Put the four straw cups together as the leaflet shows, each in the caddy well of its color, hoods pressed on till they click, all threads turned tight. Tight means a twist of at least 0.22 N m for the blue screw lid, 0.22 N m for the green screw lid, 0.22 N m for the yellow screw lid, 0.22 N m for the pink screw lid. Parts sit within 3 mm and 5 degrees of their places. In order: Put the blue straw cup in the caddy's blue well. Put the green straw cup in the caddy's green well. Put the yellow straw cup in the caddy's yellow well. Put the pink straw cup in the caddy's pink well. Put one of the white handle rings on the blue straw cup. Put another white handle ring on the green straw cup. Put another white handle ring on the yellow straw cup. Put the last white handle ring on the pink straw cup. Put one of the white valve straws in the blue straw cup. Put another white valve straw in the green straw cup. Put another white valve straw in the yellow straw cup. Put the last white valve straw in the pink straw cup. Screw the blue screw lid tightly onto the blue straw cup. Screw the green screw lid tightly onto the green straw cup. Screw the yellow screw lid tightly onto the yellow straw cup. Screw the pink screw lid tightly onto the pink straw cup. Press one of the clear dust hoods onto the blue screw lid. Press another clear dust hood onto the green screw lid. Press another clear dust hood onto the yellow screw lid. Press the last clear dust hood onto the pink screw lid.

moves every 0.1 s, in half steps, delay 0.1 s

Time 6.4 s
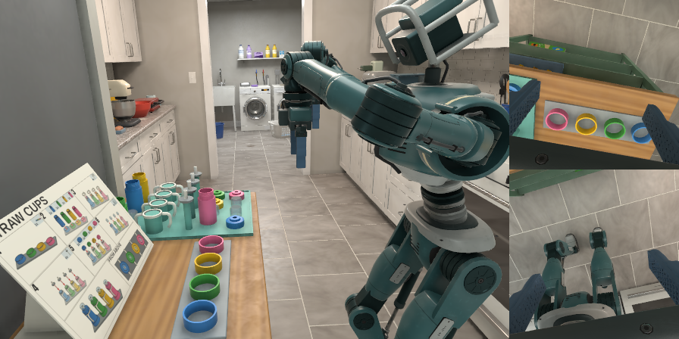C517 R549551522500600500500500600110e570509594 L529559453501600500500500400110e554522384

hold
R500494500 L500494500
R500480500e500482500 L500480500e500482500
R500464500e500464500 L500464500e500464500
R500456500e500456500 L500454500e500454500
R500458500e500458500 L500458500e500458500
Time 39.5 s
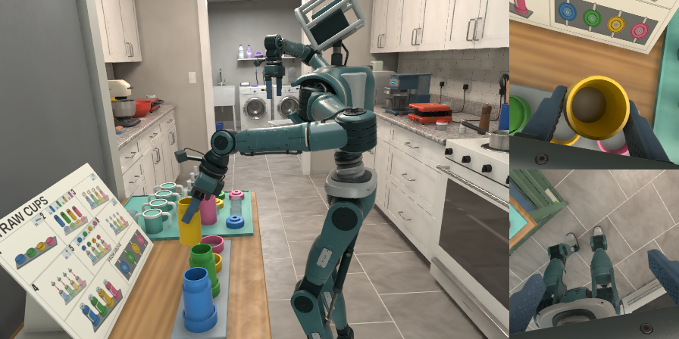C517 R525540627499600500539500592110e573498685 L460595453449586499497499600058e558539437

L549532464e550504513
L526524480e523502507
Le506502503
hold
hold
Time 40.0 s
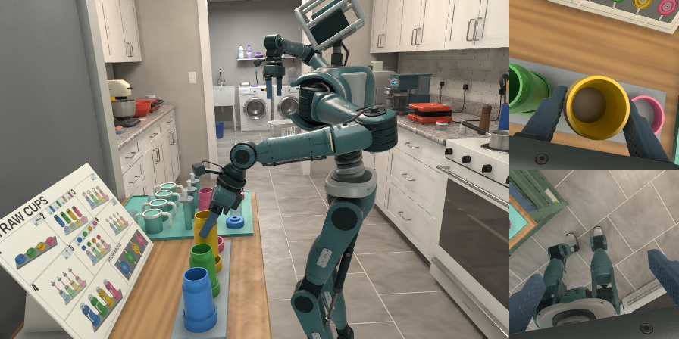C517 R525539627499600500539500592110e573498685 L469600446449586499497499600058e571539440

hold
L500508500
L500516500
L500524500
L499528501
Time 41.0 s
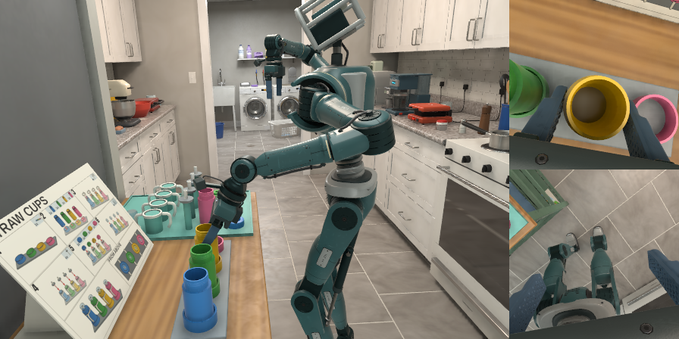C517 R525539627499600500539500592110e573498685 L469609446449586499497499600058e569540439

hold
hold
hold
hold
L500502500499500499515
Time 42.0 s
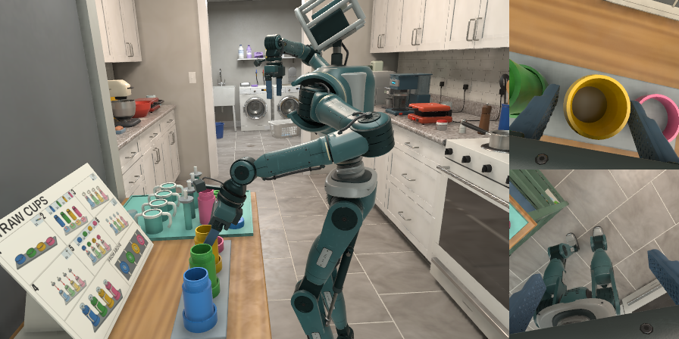C517 R525539627499600500539500592110e573498685 L469610446450586499497499600073e568542439

L500466500
L500432503
L501412511503500497500e510484501
L497410527501500493500
L492440563501500487500
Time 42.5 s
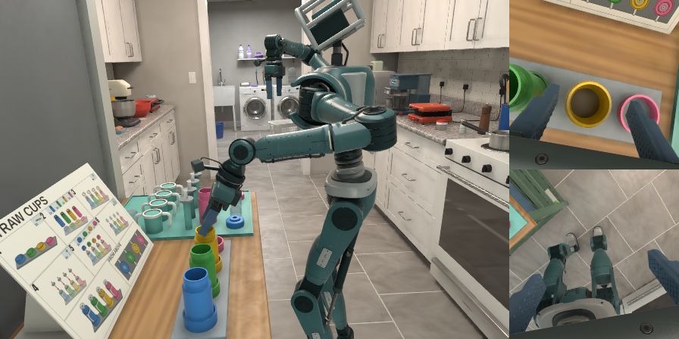C517 R525540627499600500539500592110e573498685 L469596448451587500496499600073e570539439

L488476594500500479500
L487498610500500476500e406490485
L487504612500500476500
L487506612502500474500
L488506611502502474500
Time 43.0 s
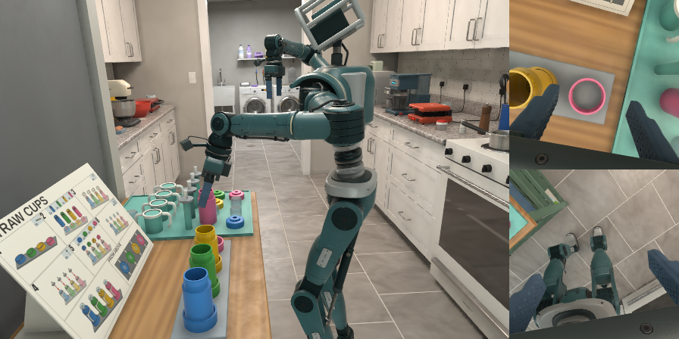C517 R525539627499600500539500592110e573498685 L466591474469595499497499600073e551535436

L488506611503502476500
L488506611503500476500
L490506612500500476500
L490506610500500476500
L492512592502500480500
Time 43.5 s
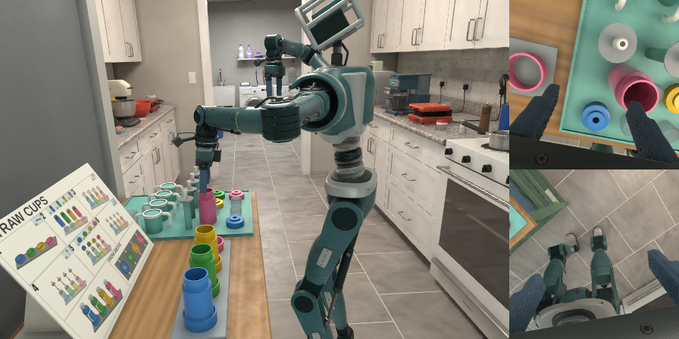C517 R525539627499600500539500592110e573498685 L464592503492600500497500600073e518533442

L493518567502500486500
L496514534501500493500
hold
L500500500
hold
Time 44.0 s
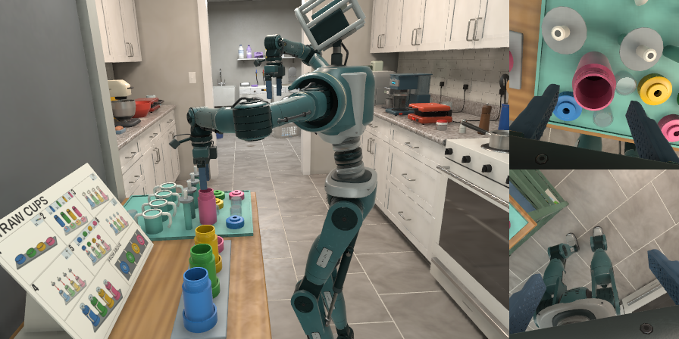C517 R525539627499600500539500592110e573498685 L462595515501600500497500600073e502534452

L500504500
L500522500
L501542499
L501556499
L500560500e490502505
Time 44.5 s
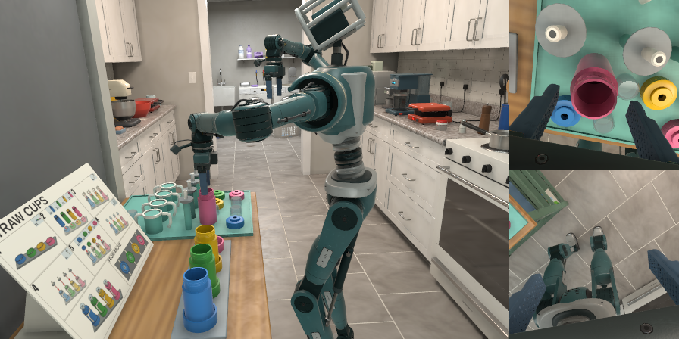C517 R525539627499600500539500592110e573498685 L463601515501600501497499600073e502534452

L500550500e492500506
L500534500e496506504
L500518500e500508500
hold
hold
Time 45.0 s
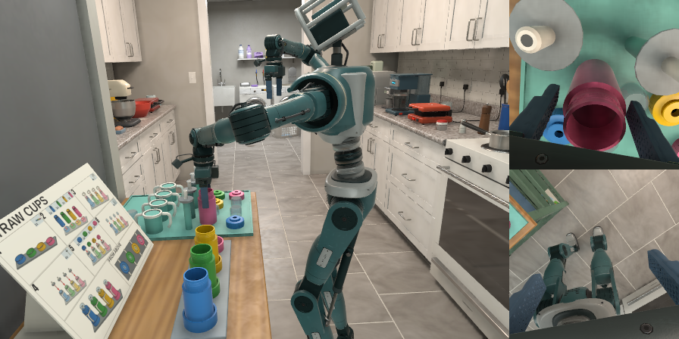C517 R525539627499600500539500592110e573498685 L463611515501600501497499600073e500536453

hold
hold
L500500500500502500469
hold
L500500500500500500500
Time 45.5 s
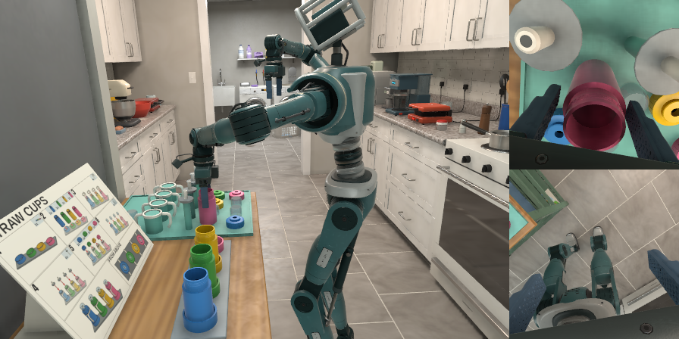C517 R525539627499600500539500592110e573498685 L463611515501600501498499600066e500536453

hold
hold
hold
hold
hold
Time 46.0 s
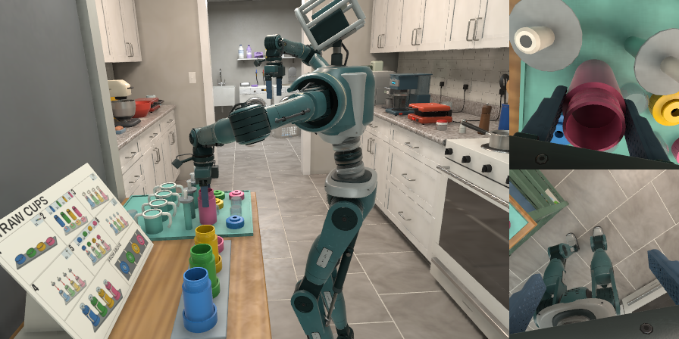C517 R525539627499600500539500592110e573498685 L463611515501600501497499600058e500536453

L503474497
L507450490
L519448464
L531462436
L534476415
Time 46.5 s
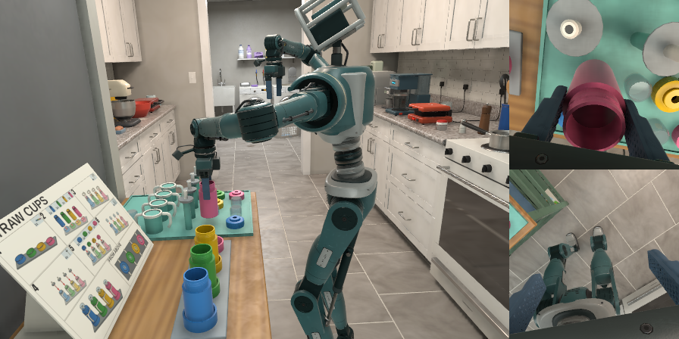C517 R525540628499600500539500592110e573498685 L465602510500600501497499600058e505534449

L529488408
L522494404
L514494404e577498472
L505494402e567502480
L498496407e553502486
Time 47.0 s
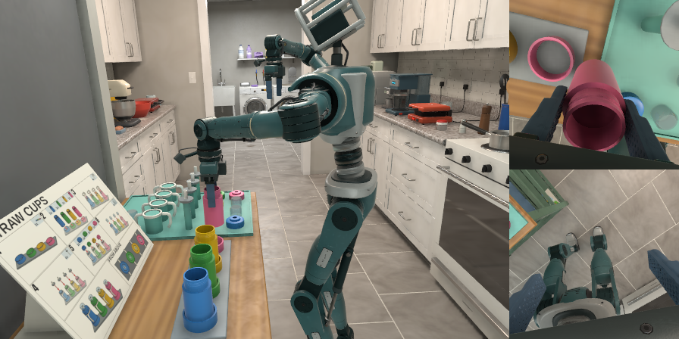C517 R525540627499600500539501592110e573498685 L471599485500600501497499600058e528533439

L493504424e534498493
L492512447e517498496
L496510472e506500497
Le503502500
hold
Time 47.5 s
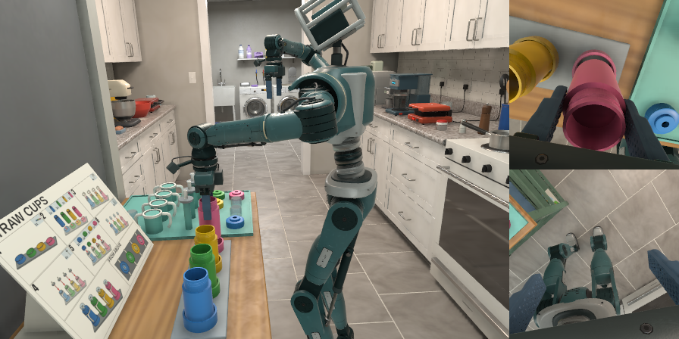C517 R525539627499600500539500592110e573498685 L470600470500600501497499600058e536533437

hold
hold
hold
hold
L500500503
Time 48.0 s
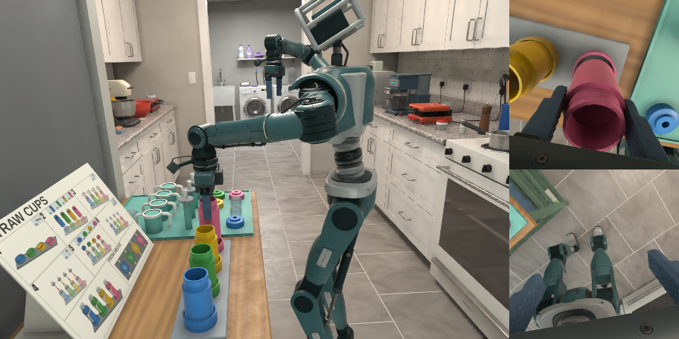C517 R525539627499600500539500592110e573498685 L470600470500600501497499600058e536533437

hold
hold
hold
L499508499
L499518499
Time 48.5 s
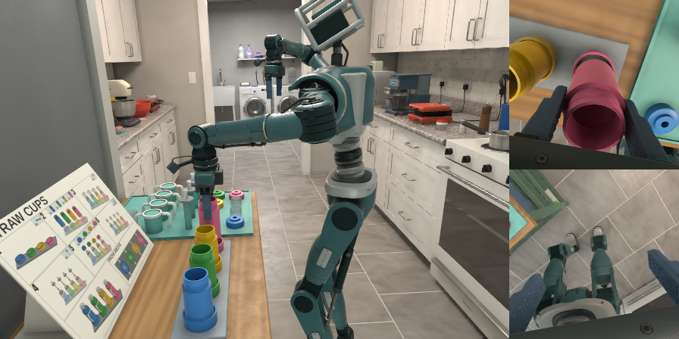C517 R525539627499600500539500592110e573498685 L470601471500600501497499600058e536533437

L500524500
L501528499
L501530499
L500528500
L500522500
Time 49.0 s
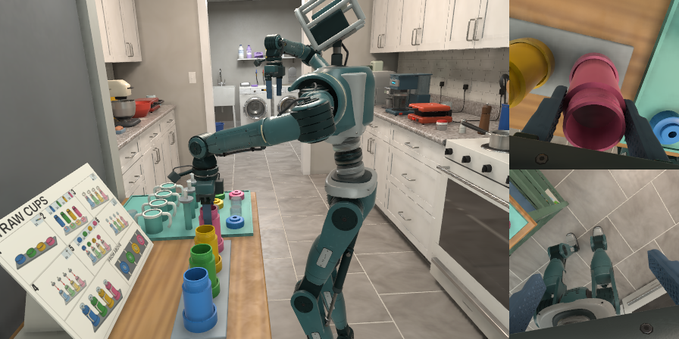C517 R525539627499600500539500592110e573498685 L470608470500600501497499600058e535532437

L500516500
L500508500
hold
hold
L500502500500500500515
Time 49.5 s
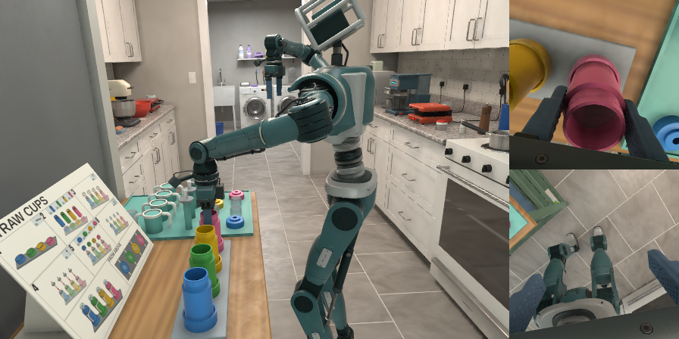C517 R525539627499600500539500592110e573498685 L470610470500600501497499600058e534532437

hold
hold
hold
hold
hold
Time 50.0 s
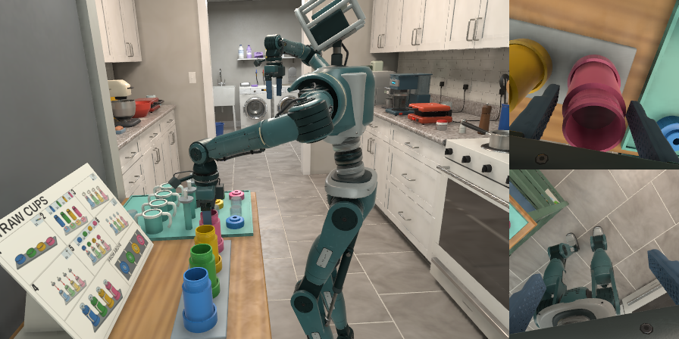C517 R525540627499600500539500592110e573498685 L470611471500600501497499600073e534532437

hold
hold
L499470501
L494440503
L485420511
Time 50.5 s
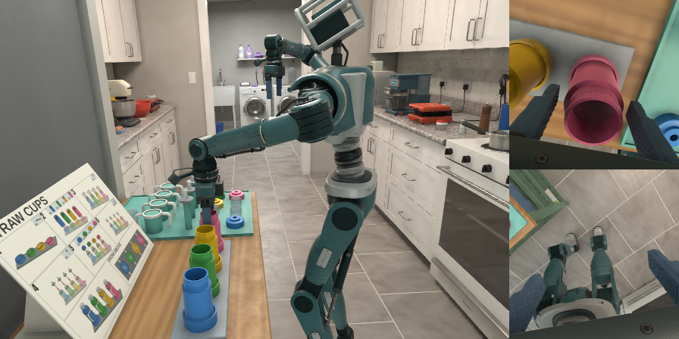C517 R525539627499600500539500592110e573498685 L469606471500600501497499600073e534532437

L471416520
L449430535
L430452547500498500500
L419480554
L414500557
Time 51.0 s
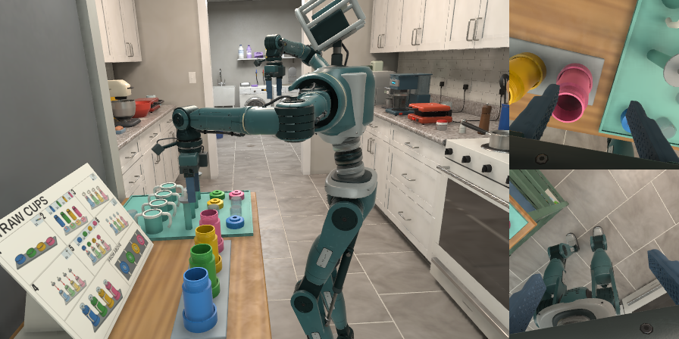C517 R525539627499600500539500592110e573498685 L457589479500600501497499600073e525532440

L415516558
Re500498500 L416524556e413500551
L416530554
L418534552
L423544552
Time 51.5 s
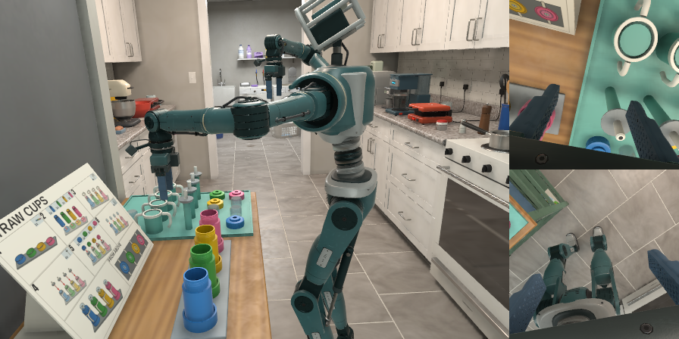C517 R525539627499600500539500592110e573498685 L435594494500600501496499600073e501533453

L427550547
L447554535
L468550520
L486532506
hold
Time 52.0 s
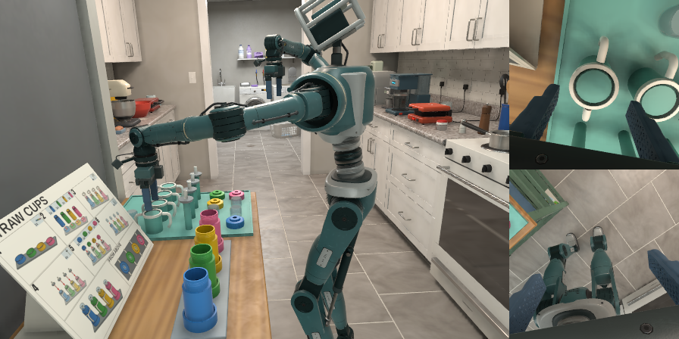C517 R525540627499600500539500592110e573498685 L421607503500600501496499600073e486537468

hold
L500500500
L500502500
L499510499
L499518499
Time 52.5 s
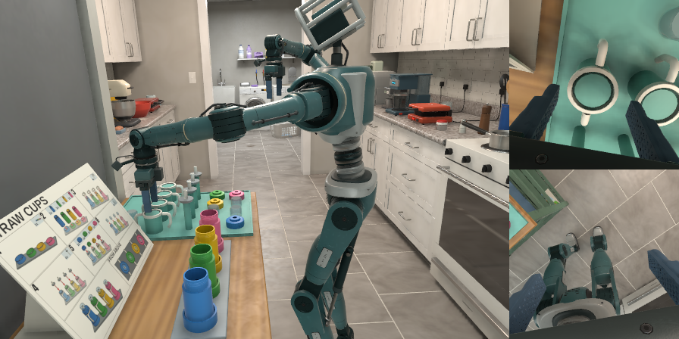C517 R525539627499600500539500592110e573498685 L420607503500600501496499600073e486538468

L500526500
L500528500
L501522499
L500514500
L500508500
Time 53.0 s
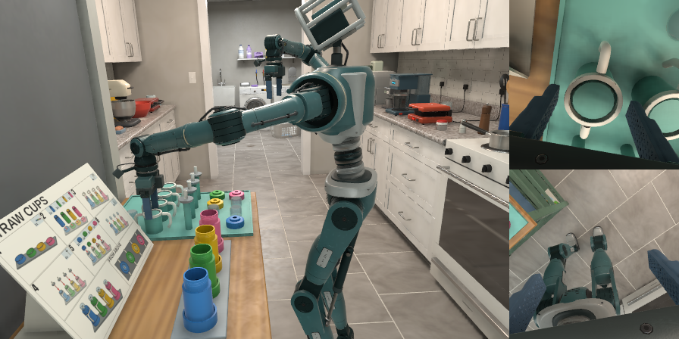C517 R525540627499600500539500592110e573498685 L420613503500600501496499600073e485540469

hold
hold
L500500500
L500500500500500500472
hold
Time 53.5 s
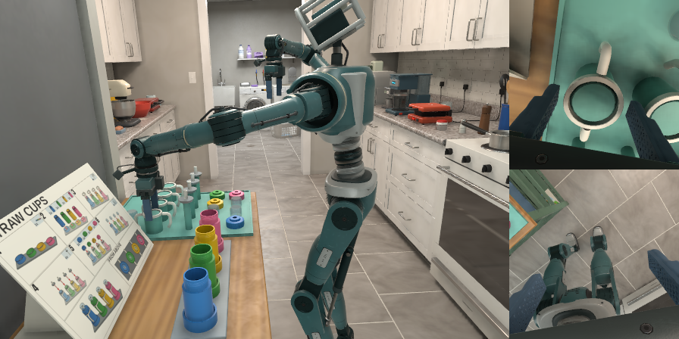C517 R525539627499600500539500592110e573498685 L420614503500600501496499600073e485540469

hold
hold
hold
hold
L500468500
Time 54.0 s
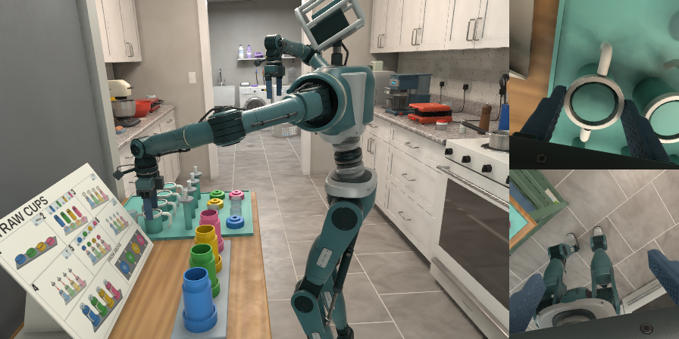C517 R525539627499600500539500592110e573498685 L420614503500600501496499600059e485540469

L501434499
L506410487
L514402472e518464471
L523408451e532468459
L532422432501498499500e542478454
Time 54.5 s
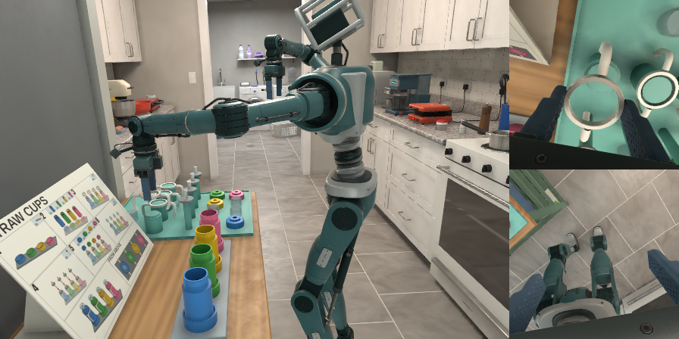C517 R525540627499600500539500592110e573498685 L422594499499600501497499600059e488535465

L540442417e551486449
L544458410
L546472404499498499500
L548480403
L547486400
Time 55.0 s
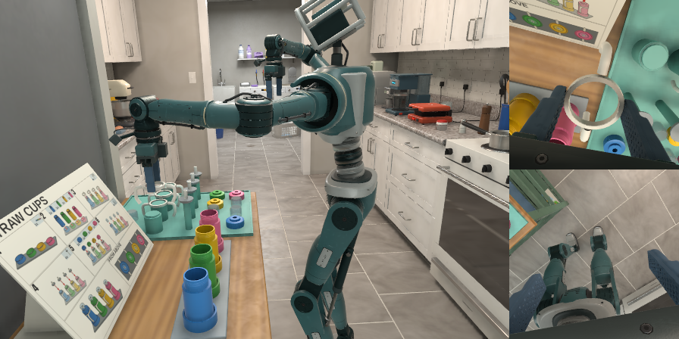C517 R525539627499600500539500592110e573498685 L433582476499600501495499600059e503531451

L547492400500498500500
L547494400
L550494400499498499500
L549494401
L547494400
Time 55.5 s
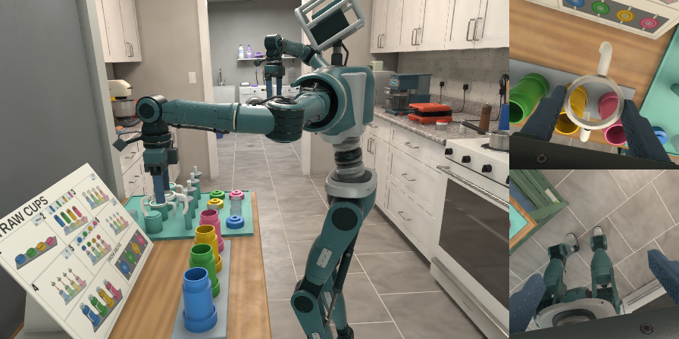C517 R525539627499600500539500592110e573498685 L445580452499600501494499600059e519533442

L549494398500498500500
L549494401e541510491
L549498401
L549504401499498499500
L549514401
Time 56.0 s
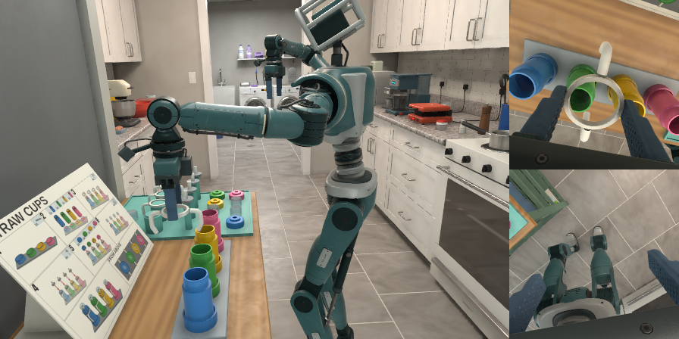C517 R525540627499600500539500592110e573498685 L459578422499600501493499600059e531534438

L545526406500498500500
L541548416
Re499500501 L535566429e506510500
L522572452e499514501
L510564477
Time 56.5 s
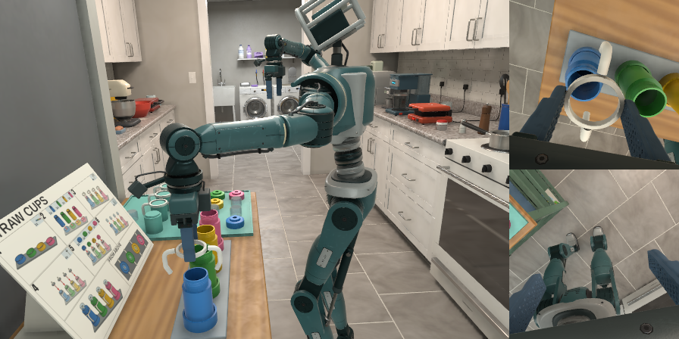C517 R525539627499600500539501592110e573498685 L470590400499600501491499600059e535535437

L504538493497500500500
L501512499
hold
hold
hold
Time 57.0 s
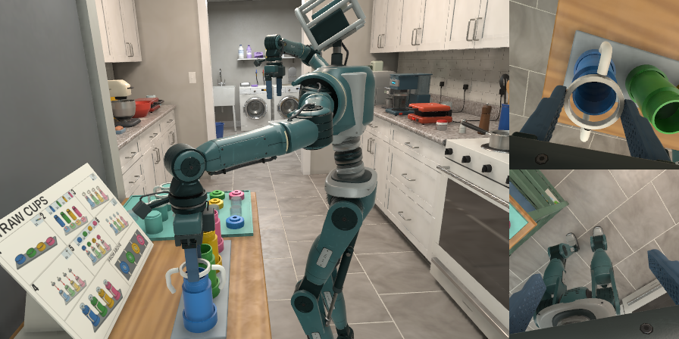C517 R525540627499600500539500592110e573498685 L471597398499600500491500600059e535536437

L499506501500498500500
L499510501
L500512500500498500500
L500512500
L500510500
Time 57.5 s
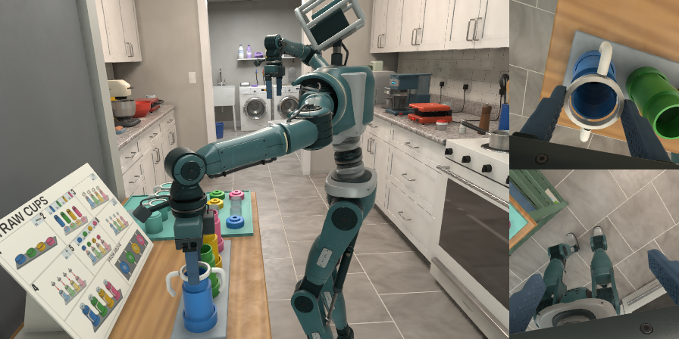C517 R525539627499600500539500592110e573498685 L470599398499600500490500599059e534536437

L500510500
L500512500
L500512500
L500512500
L500510500
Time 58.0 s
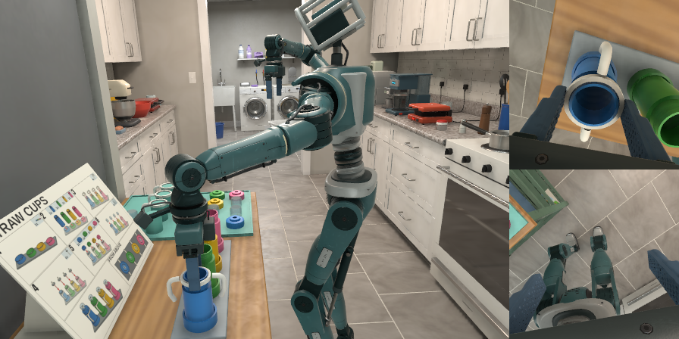C517 R525539627499600500539500592110e573498685 L470602398499600500490500599059e534537438

L499510501
L500512500
L500512500
L500508500
hold
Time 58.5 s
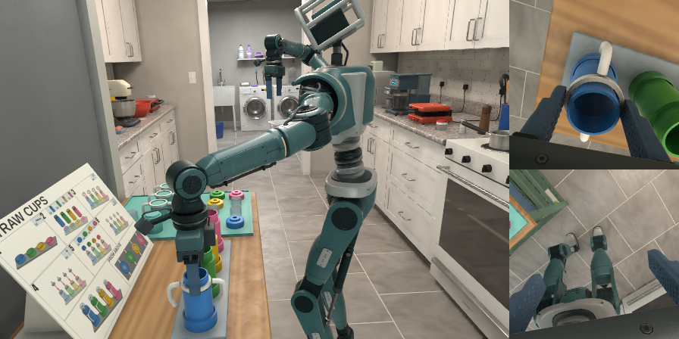C517 R525539627499600500539500592110e573498685 L470605398499600500490500599059e533537438

hold
L500502500501500499513
hold
hold
hold
